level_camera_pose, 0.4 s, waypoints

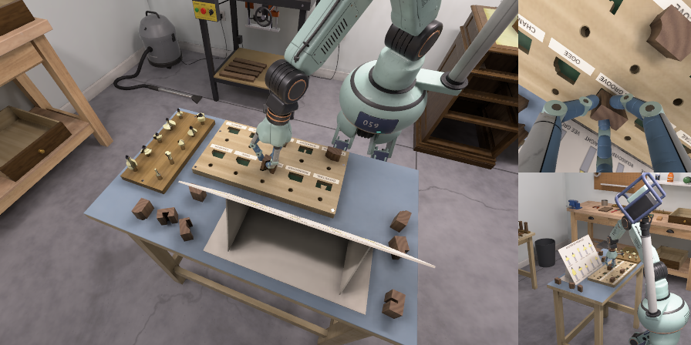R 21 572 491, -15 99 -5, 95 13 -29, 18, tips 0 -17 146, 14 9 146, -15 8 146. Base. Camera 612, -1 79 61, 100 1 0
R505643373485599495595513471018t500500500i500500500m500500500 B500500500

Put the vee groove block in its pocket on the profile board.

R505645372493600499596507471004t500504498i495497498m508496496
